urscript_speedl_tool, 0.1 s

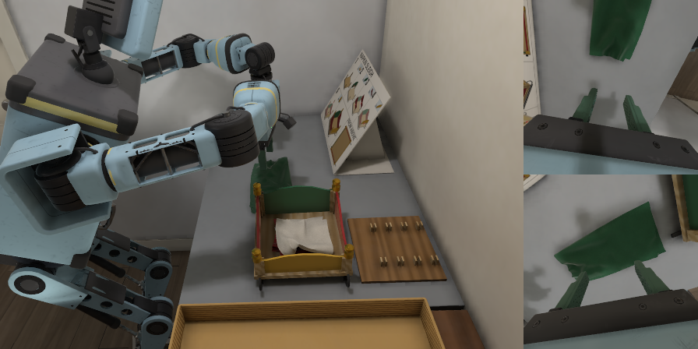R -33 652 1010, 2 100 4, -22 5 -97, 80. L -35 620 1205, 0 100 -1, -100 0 2, 47. Base. Camera 1527, -4 58 81, 100 7 0

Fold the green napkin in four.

speedl(in_tool([0.021, -0.040, 0.010, -0.13, -0.03, -0.52]), a=5) # right
rq_move(65) # right
speedl(in_tool([-0.032, -0.008, -0.041, 0.00, 0.00, 0.00]), a=5) # left
rq_move(144) # left
set_base([0.000, 0.000, 0.00])
